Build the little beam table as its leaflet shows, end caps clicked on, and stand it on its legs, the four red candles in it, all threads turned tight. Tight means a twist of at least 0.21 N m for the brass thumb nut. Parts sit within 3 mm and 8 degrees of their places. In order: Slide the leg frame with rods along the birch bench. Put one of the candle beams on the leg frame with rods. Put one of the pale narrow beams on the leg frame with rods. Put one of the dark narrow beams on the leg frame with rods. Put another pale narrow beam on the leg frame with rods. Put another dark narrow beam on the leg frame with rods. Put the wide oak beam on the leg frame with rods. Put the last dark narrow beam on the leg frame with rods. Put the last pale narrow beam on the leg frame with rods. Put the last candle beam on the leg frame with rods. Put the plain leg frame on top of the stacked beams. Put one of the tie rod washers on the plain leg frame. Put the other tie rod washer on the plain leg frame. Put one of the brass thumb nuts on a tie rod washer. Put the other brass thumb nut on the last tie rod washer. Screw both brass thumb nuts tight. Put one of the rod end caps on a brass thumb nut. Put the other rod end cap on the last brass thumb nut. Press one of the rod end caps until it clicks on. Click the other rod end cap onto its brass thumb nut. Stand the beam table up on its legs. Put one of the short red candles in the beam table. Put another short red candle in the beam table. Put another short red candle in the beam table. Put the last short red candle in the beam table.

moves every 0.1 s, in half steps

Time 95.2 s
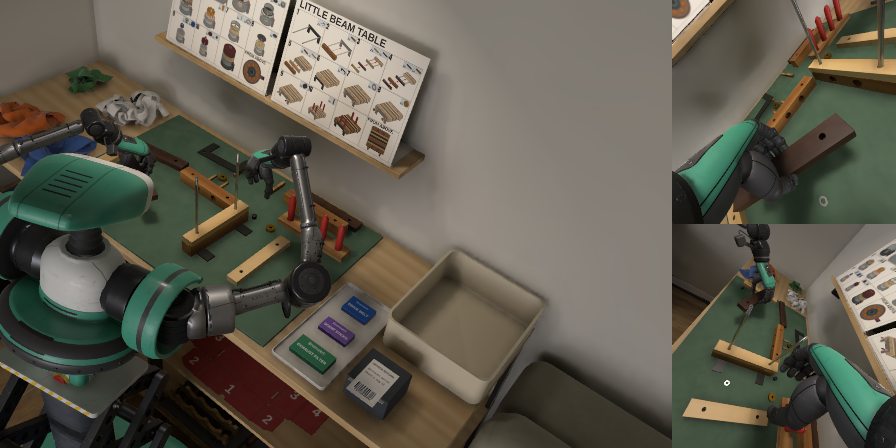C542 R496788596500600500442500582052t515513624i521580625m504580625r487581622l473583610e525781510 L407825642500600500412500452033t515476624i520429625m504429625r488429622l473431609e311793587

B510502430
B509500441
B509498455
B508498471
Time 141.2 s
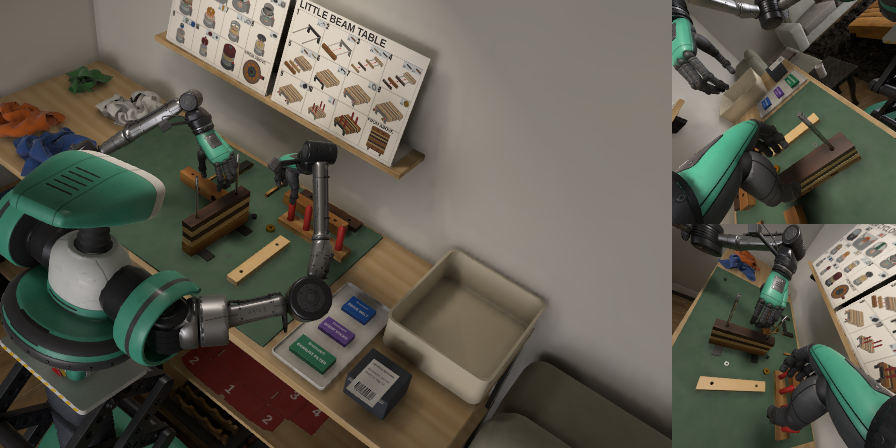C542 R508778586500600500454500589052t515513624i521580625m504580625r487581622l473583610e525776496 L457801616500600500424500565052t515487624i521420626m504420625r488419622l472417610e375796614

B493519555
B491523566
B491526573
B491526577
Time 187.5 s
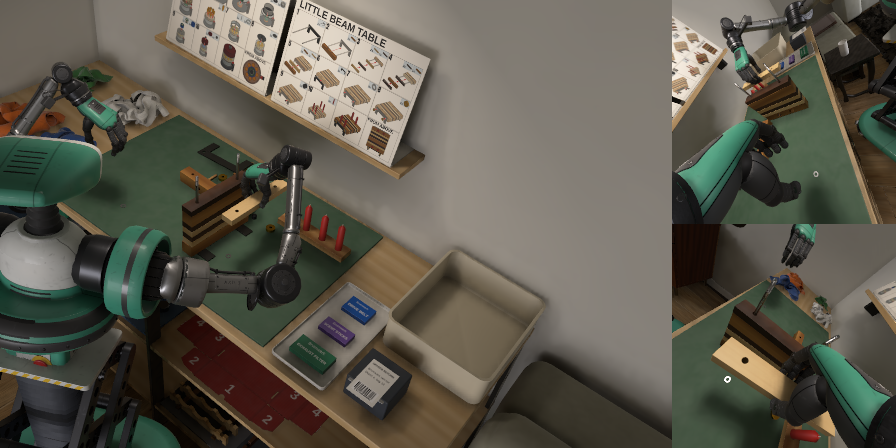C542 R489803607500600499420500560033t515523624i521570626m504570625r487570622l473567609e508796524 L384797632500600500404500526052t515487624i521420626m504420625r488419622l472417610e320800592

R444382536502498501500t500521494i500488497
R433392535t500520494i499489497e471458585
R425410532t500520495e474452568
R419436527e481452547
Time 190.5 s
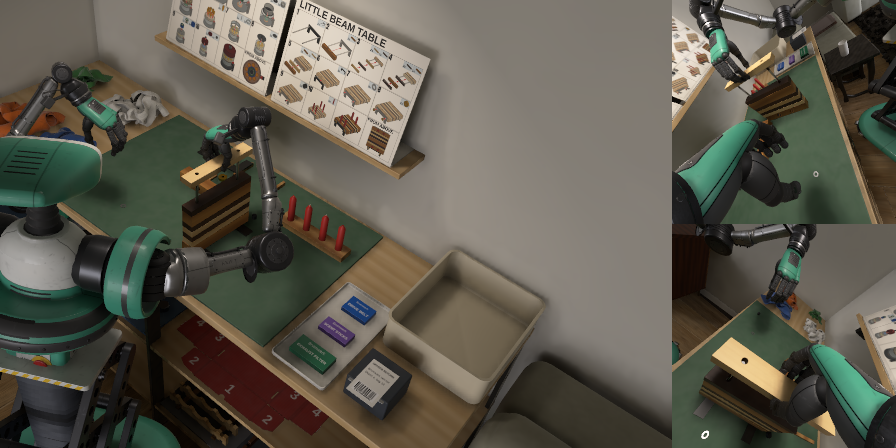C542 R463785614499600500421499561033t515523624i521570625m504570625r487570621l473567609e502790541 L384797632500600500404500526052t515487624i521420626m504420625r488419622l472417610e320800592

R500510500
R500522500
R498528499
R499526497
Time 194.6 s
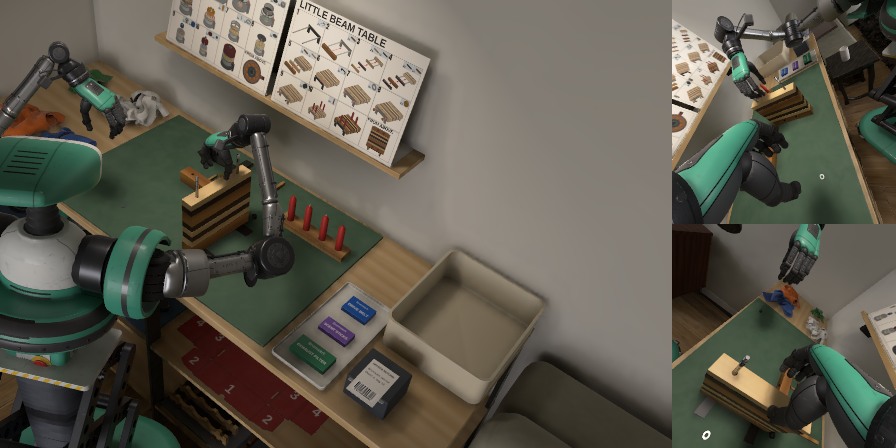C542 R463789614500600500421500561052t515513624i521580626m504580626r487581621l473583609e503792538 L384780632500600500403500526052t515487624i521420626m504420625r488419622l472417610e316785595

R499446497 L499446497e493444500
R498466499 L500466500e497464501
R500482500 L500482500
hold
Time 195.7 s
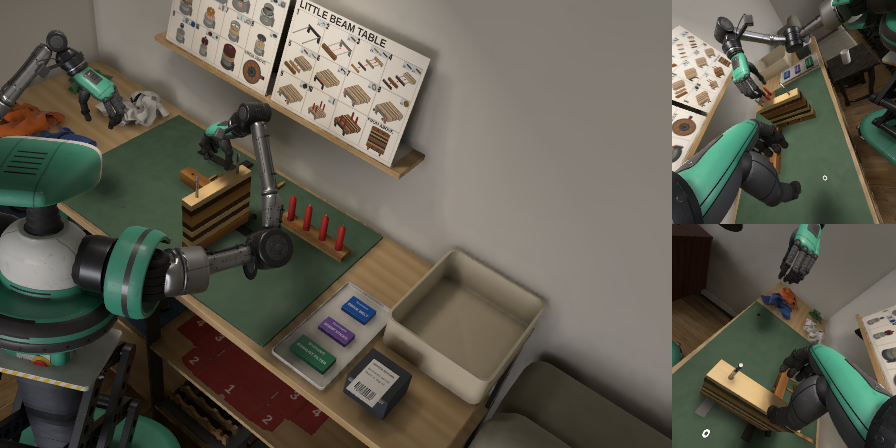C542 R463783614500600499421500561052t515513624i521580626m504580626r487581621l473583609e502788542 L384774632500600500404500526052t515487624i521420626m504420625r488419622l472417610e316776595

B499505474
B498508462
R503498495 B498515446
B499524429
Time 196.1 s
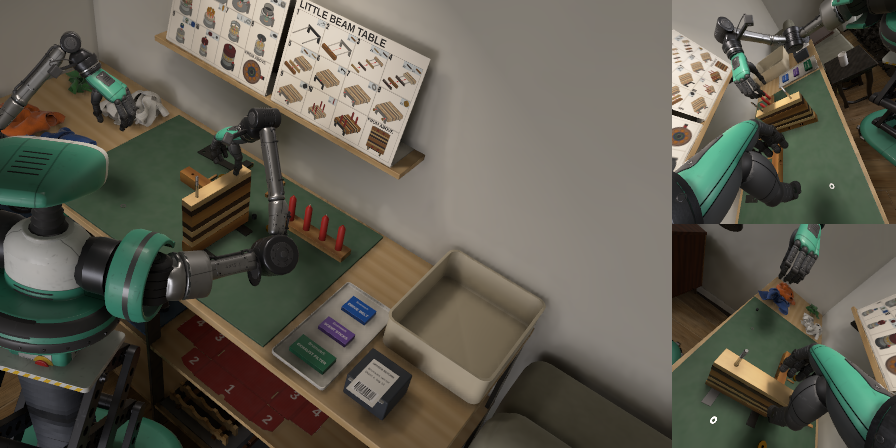C542 R471783610500600499424500565052t515513624i521580626m504580626r487581621l473583609e506788535 L393774632500600500405500531052t515487624i521420626m504420625r488419622l472417610e323776598

B499533411
B499544393
L501498498 B498556376
B499571357
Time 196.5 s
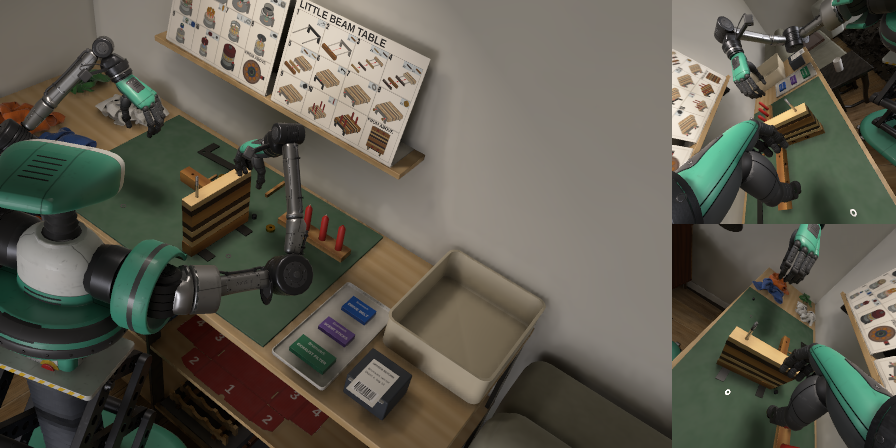C542 R489783598500600499431500573052t515513624i521580626m504580626r487581621l473583609e516788520 L413774628500600499409500541052t515487624i521420626m504420625r488419622l472417610e340776601

B499586340
B499602324
B498617307
B497633290
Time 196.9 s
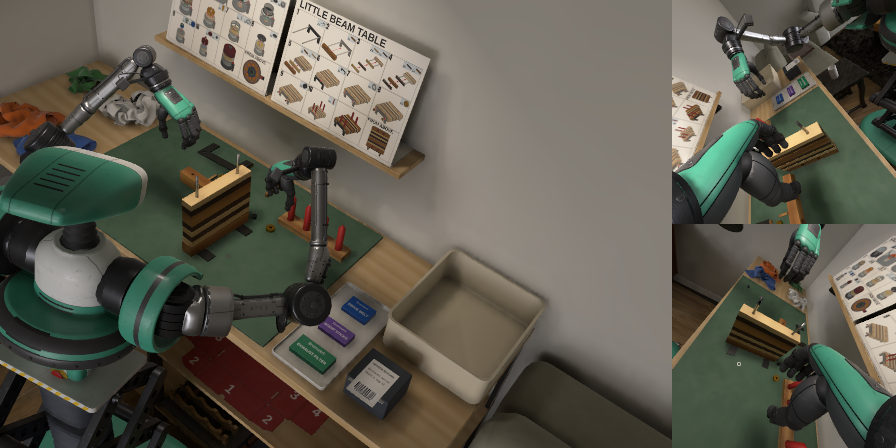C542 R509782580500600499441500581052t515513624i521580626m504580626r487581621l473583609e526788499 L437774619500600500414500552052t515487624i521420626m504420625r488419622l472417610e361776602

B500502503
hold
hold
hold
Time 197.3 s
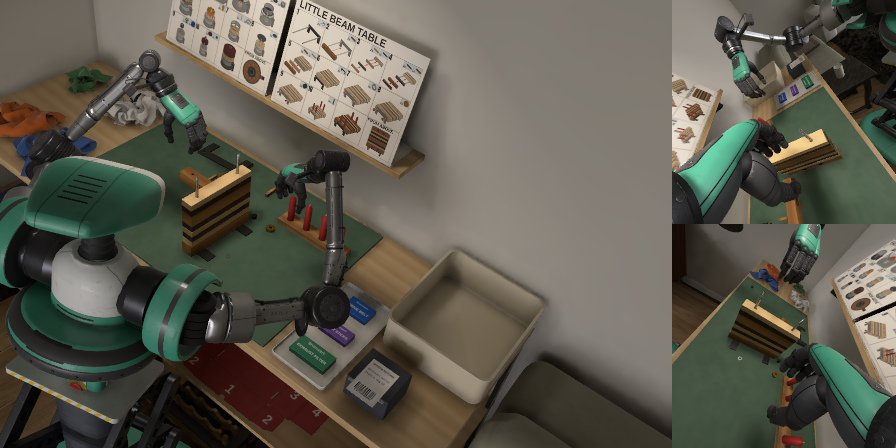C542 R512784582499600499435500576052t515513624i521580626m504580626r487581621l473583609e533788504 L438774616499600500411499545052t515487624i521420626m504420625r488419622l472417610e362776594

hold
hold
hold
hold
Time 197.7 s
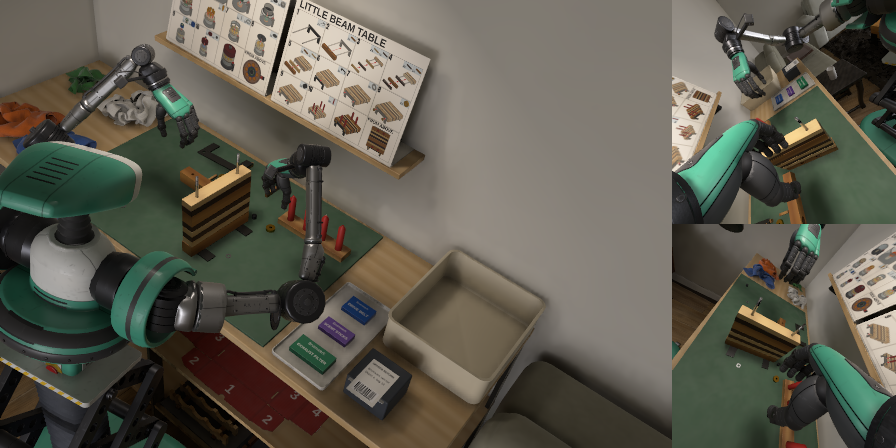C542 R504783584500600498441502581052t515513624i521580626m504580626r487581621l473583609e523788500 L433775624501600498415501552052t515487624i521420626m504420625r488419622l472417610e359777604

hold
hold
R493498496 L493500496 B500501499
hold
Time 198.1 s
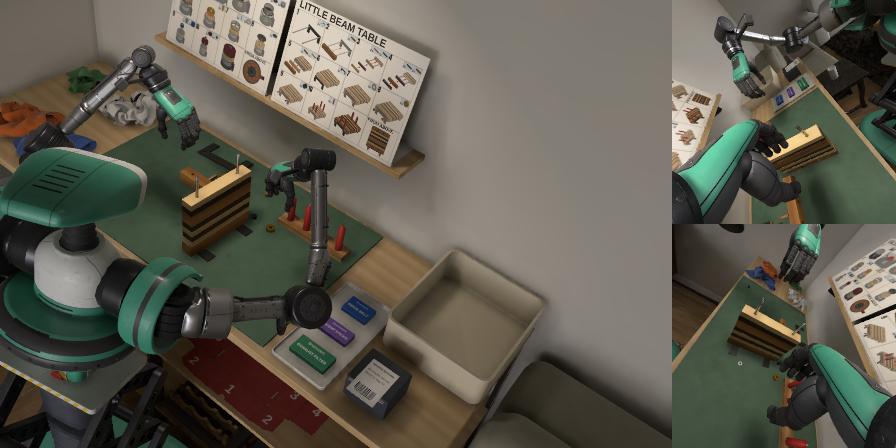C542 R506781580500600500439500579052t515513624i521580626m504580626r487581621l473583609e527788501 L434773618501600500414500550052t515487624i521420626m504420625r488419622l472417610e359776601

hold
hold
hold
hold
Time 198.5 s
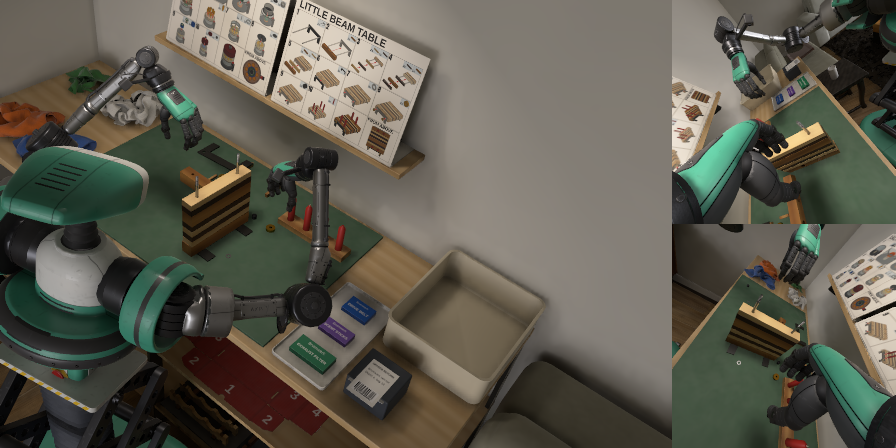C542 R507783582500600499440500580052t515513624i521580626m504580626r487581621l473583609e525788501 L436775621500600499414500551052t515487624i521420626m504420625r488419622l472417610e360776602

L498496492 B499513483
B498517472
B497525457
B496535439
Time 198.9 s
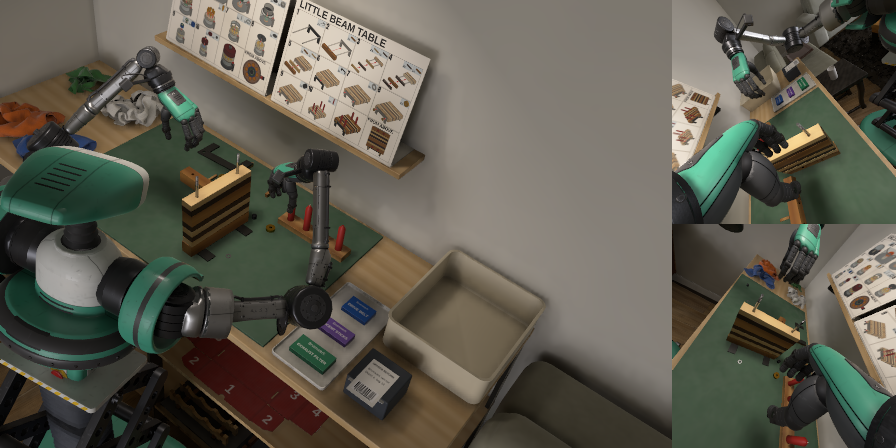C542 R509783580500600499441500581052t515513624i521580626m504580626r487581621l473583609e525788498 L438774620500600499415500552052t515487624i521420626m504420625r488419622l472417610e361777602

B495547419
B495560400
B495574383
B495586370
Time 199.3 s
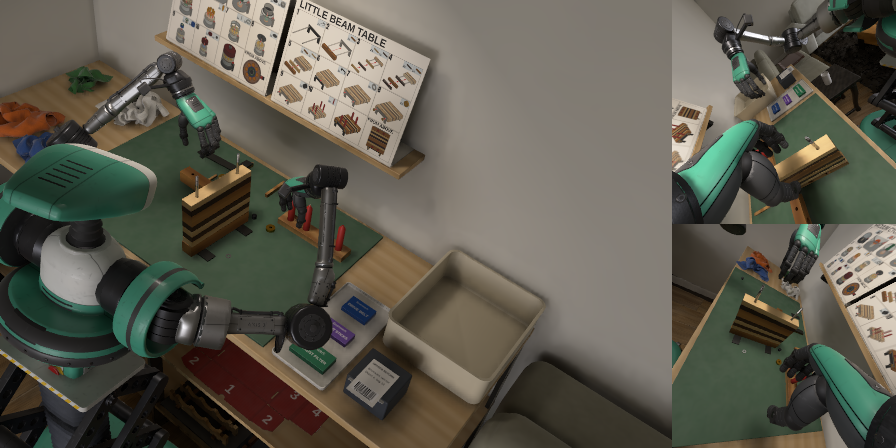C542 R516783566499600499451501587052t515513624i521580626m504580626r487581621l473583609e522788479 L450775614499600499422500562052t515487624i521420626m504420625r488419622l472417610e368777605

B495594361
B495597360
L478492482 B495593368
B495580386
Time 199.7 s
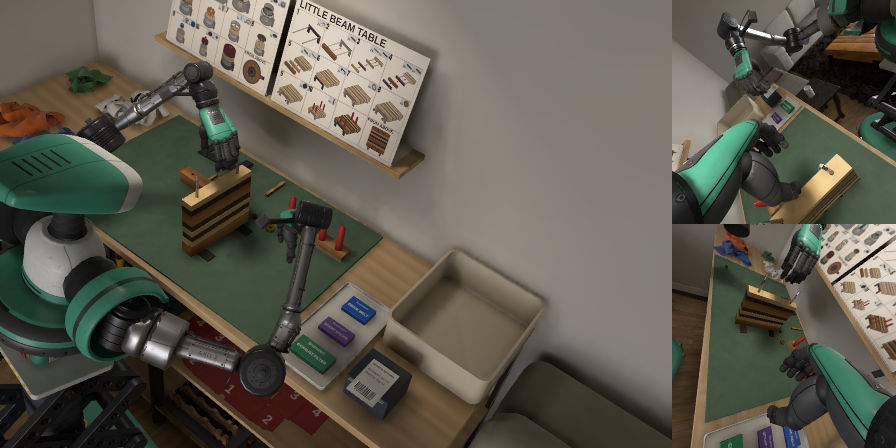C542 R511783535499600499479501598052t515513624i521580626m504580626r487581621l473583609e491788449 L462774602498600498441500581052t515487624i521420626m504420625r488419622l472417610e379778618

L479496488 B495557415
L494498483503508495500 B497534440
L509498461506510497500 B498520454
R516506481 L503496455508510495500 B498510467
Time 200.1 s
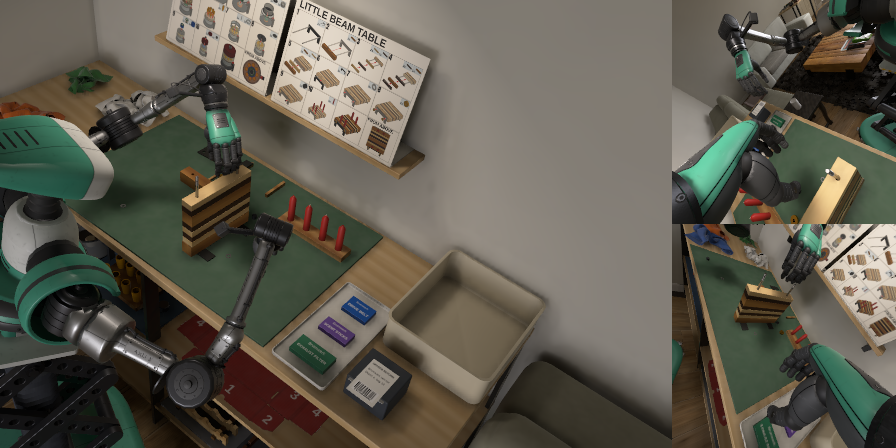C542 R500782523500600499498501600052t515513624i521580626m504580626r487581621l473583609e466788441 L465774597499600498459502591052t515487624i521420626m504420625r488419622l472417610e390778628

R503500490 B498504481
hold
L497502505
L504504505499500502500
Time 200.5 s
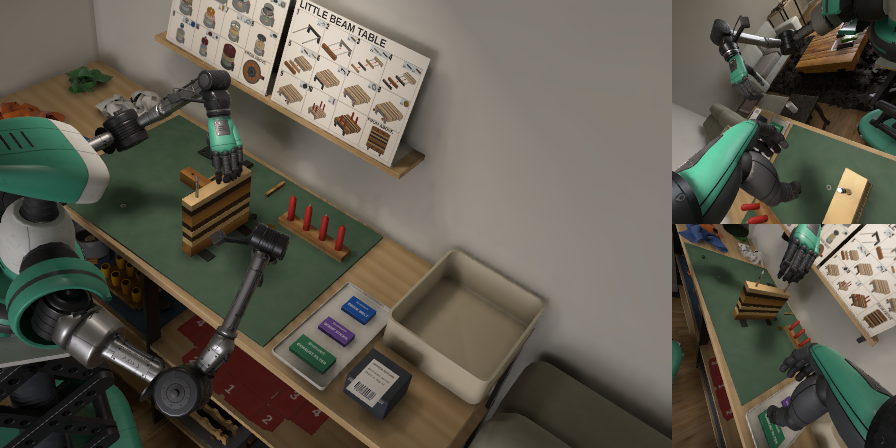C542 R499782519500600499502501600052t515513624i521580626m504580626r487581621l473583609e463788439 L466773592501600501465500594052t515487624i521420626m504420625r488419622l472417610e394777628

L503502499499498502500
L496498495
L494498499
L496500500498500499500
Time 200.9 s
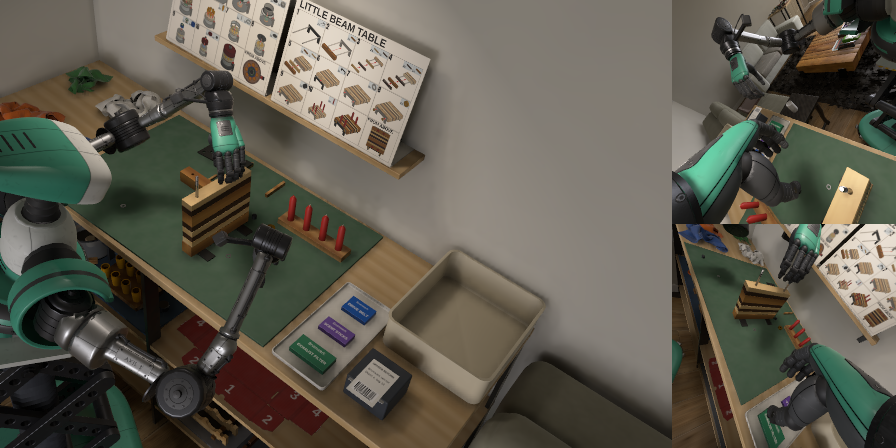C542 R500782518500600499502501600052t515513624i521580626m504580626r487581621l473583609e463788439 L467774592500600500464500593052t515487624i521420626m504420625r488419622l472417610e393777628

hold
hold
hold
R493502496500500500500 L488504505500496500500
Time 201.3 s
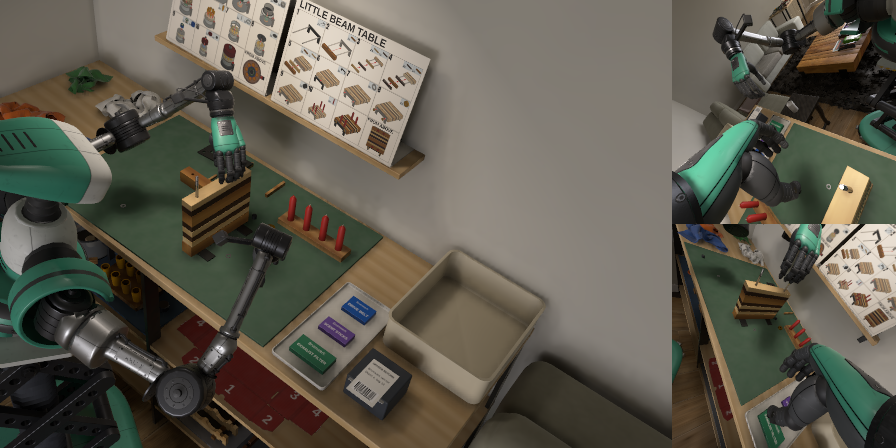C542 R500782518499600499502501600052t515513624i521580626m504580626r487581621l473583609e463788439 L467774592500600500464500593052t515487624i521420626m504420625r488419622l472417610e393777628

L481514521500488500500t500501500i500499500m500499500r500499500l500499500
L470528547498472499500
L459536569499456497500
L455542587500440500500
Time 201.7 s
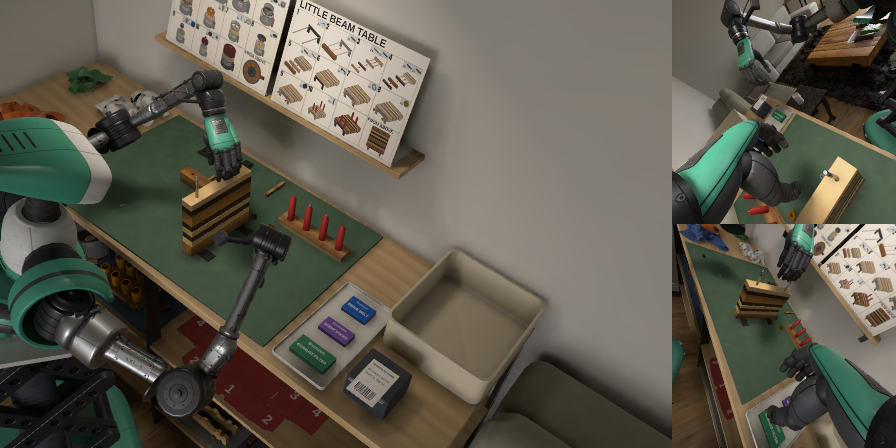C542 R500783518499600499502502600052t515513624i521580626m504580626r487581621l473583609e463788439 L463779601500600500448500586053t515487624i521419626m504419625r488419622l472416610e384782634

L457542593500428500500
L464542592498422499500
L469542588499420497500e433512519
L473544584500420500500
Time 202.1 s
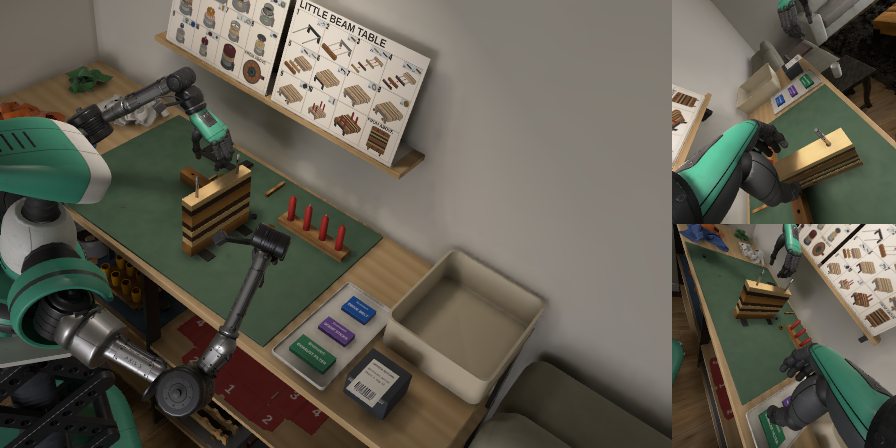C542 R500783518499600499502501600052t515513624i521580626m504580626r487581621l473583609e463788439 L456787619500600500413500549054t515488624i521419626m504419625r488419622l472416610e363787641

L477546582500420500500
L481550579500422500500
L484554579501422498500
L487562576501420498500
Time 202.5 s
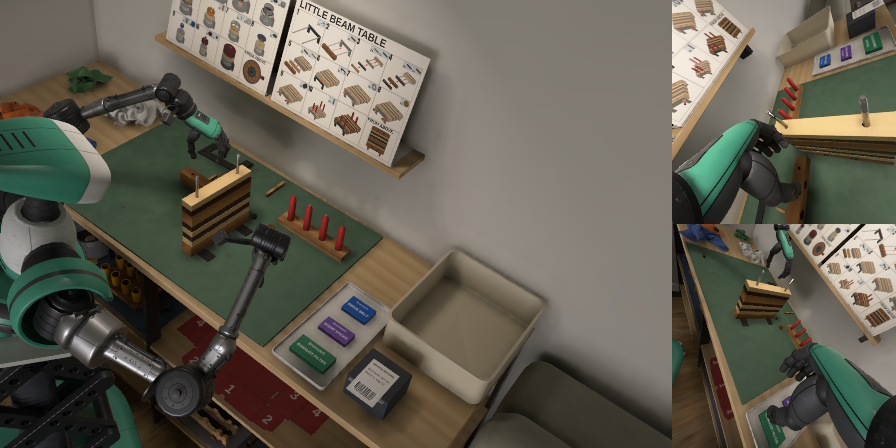C542 R500783518499600498502502600052t515513624i521580626m504580626r487581621l473583609e463788439 L453797635499600500400499496054t515488624i521419626m504419625r488419622l472416610e348786643

L488572575499420497500
L491586571499422497500
L493596568501428498500
L496604558500436500500
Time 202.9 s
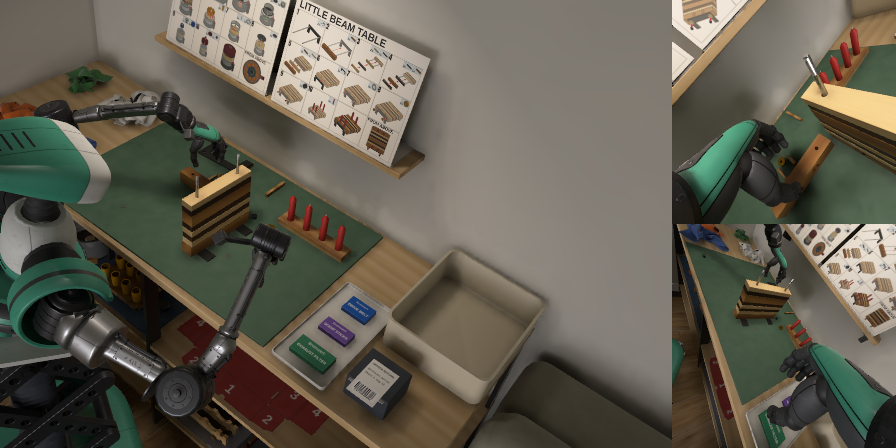C542 R500783518499600498502502600052t515513624i521580626m504580626r487581621l473583609e463788439 L452813650500600500416500446054t515488624i521419626m504419625r488419622l472416610e343789642

L499604548500446500500e557544494
L501594533500460500500
L500578523501472498500
L497554512501484498500
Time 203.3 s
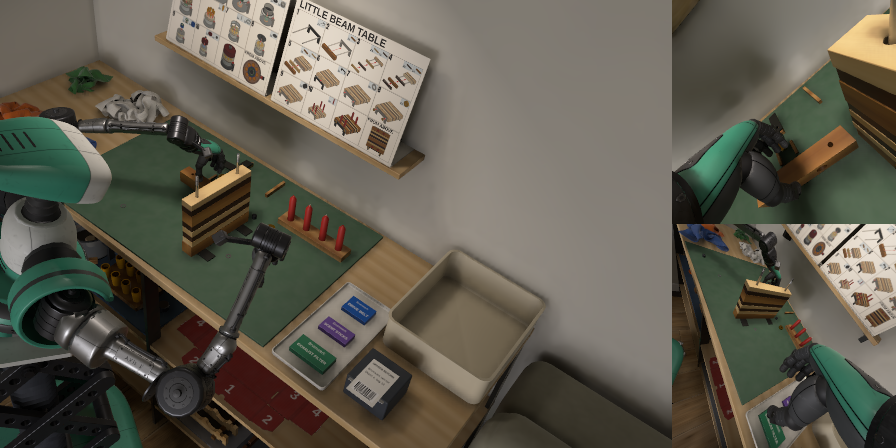C542 R500783518499600498502502600052t515513624i521580626m504580626r487581621l473583609e463788439 L452832658499600500435499424054t515488624i521419626m504419625r488419622l472416610e344793642

L496534507501490498500
L496516502
hold
hold
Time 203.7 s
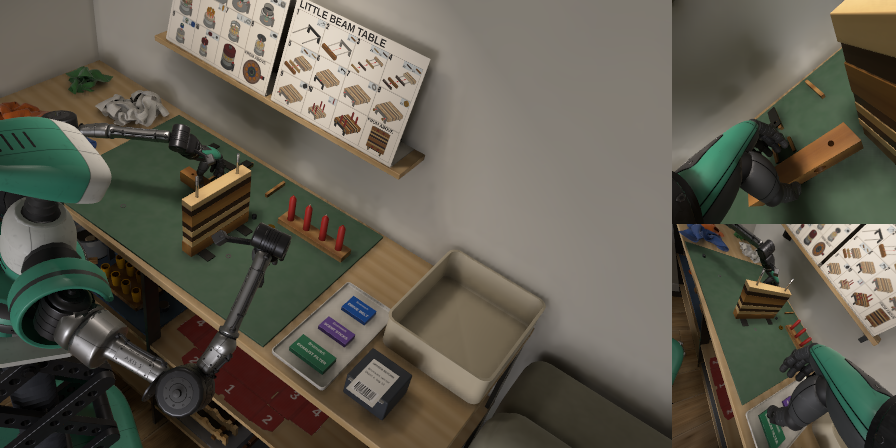C542 R500783518499600498502502600052t515513624i521580626m504580626r487581621l473583609e463788439 L452837659500600500438500421054t515488624i521419626m504419625r488419622l472416610e345795641

hold
hold
hold
L493500500
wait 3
L497510501
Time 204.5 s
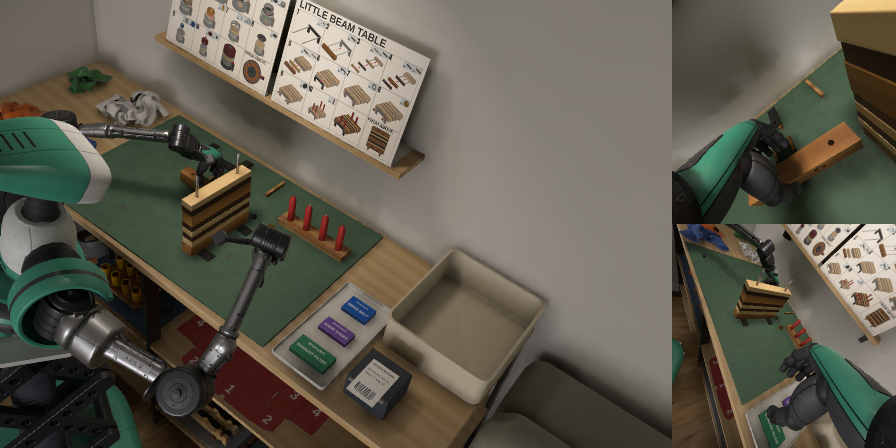C542 R500783518499600498502502600052t515513624i521580626m504580626r487581621l473583609e463788439 L452837659500600500438500421054t515488624i521419626m504419625r488419622l472416610e345795641

L500518500498502499500
L500528500
L497532501
L496534500
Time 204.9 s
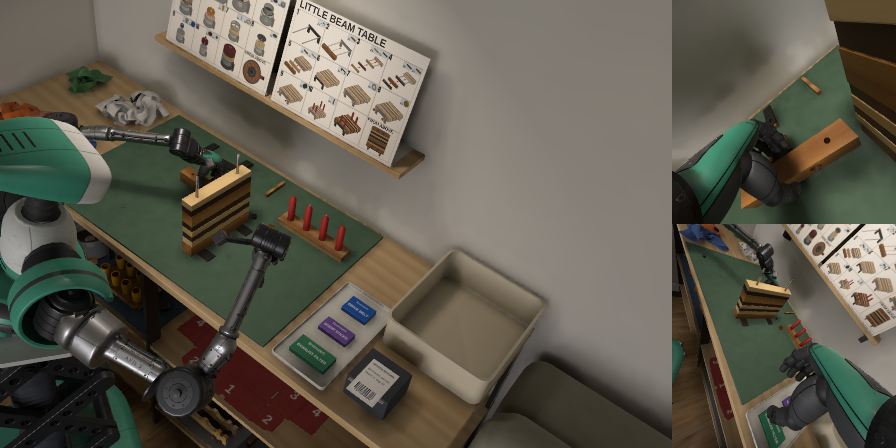C542 R500783518499600498502502600052t515513624i521580626m504580626r487581621l473583609e463788439 L453841659499600499438499422054t515488624i521419626m504419625r488419622l472416610e345796641

L496528500501500498500
L496520500
L496512500
L496506500
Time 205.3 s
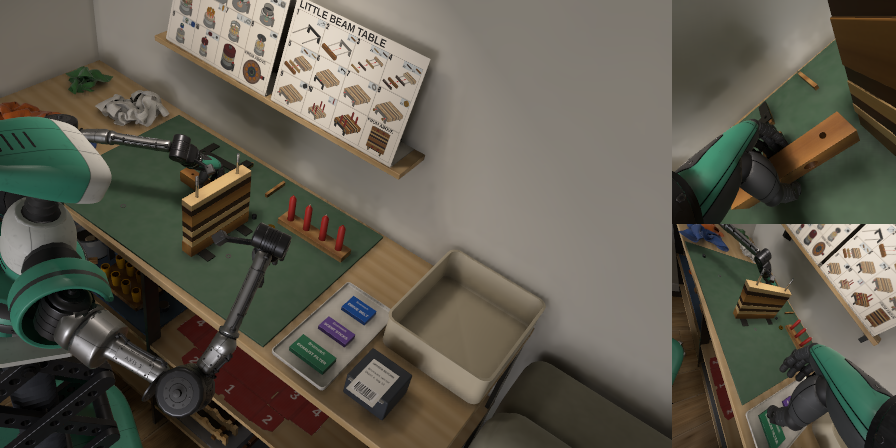C542 R500783518499600498502502600052t515513624i521580626m504580626r487581621l473583609e463788439 L453846659500600500437500422054t515488624i521419626m504419625r488419622l472416610e345797641

hold
hold
Lt500497500i500503500m500502500r500503500l500501500
Lt500491500i500508500m500508500r500508500l500507500
Lt500488500i500512500m500512500r500512500l500511500
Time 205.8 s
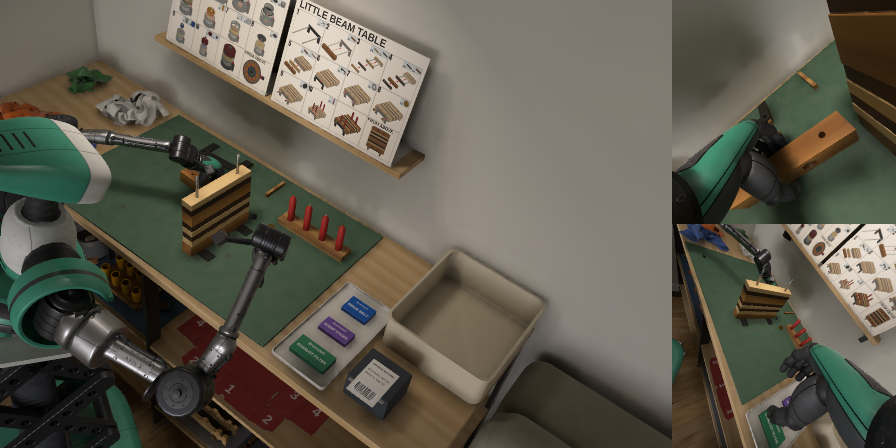C542 R500783518499600498502502600052t515513624i521580626m504580626r487581621l473583609e463788439 L453846658500600500437500422048t515485624i521422626m504421625r488421622l472418610e345797641

Lt500489500i500511500m500511500r500511500l500510500
Lt501491499i500505499m500501500r500505500l500507500
Lt502478494i499510497m500503499r500503499
L496500500t504463486i499517494m500506497r500505499
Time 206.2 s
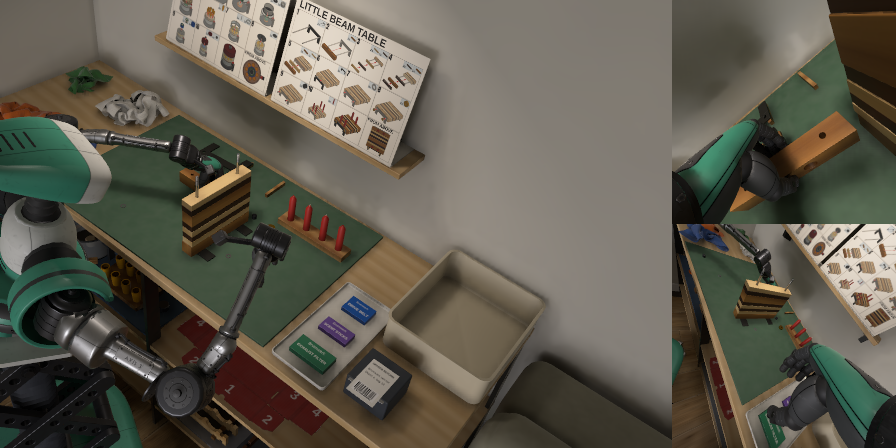C542 R500783518499600498502502600052t515513624i521580626m504580626r487581621l473583609e463788439 L452846658500600500437500422034t515477625i521429625m504428625r488429622l472429610e345797641

L496492500i499518494m500508497
L497478501t503464486i500522494m500512497r500506499l500503499
L495458501t502466487r501506498l500504500
L495446501t501468488m501511497r501506498
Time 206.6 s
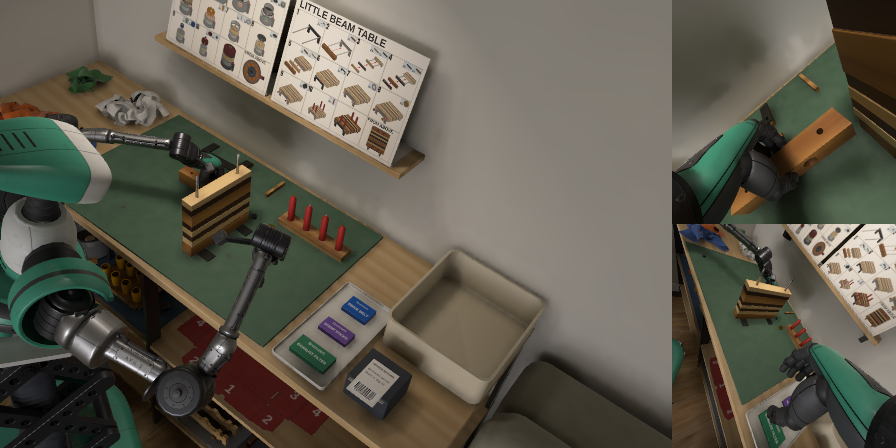C542 R500783518499600498502502600052t515513624i521580626m504580626r487581621l473583609e463788439 L453843658500600500437500422032t517475624i521428625m504429625r487430622l472431609e345796641

L495450501t500470489i499520495m501509497l501502500
L496466500t499474491i499516496m501507497r500503499
L496482500t498477493i499514497m500506498
Lt497480494i500513497m500505498r500502500
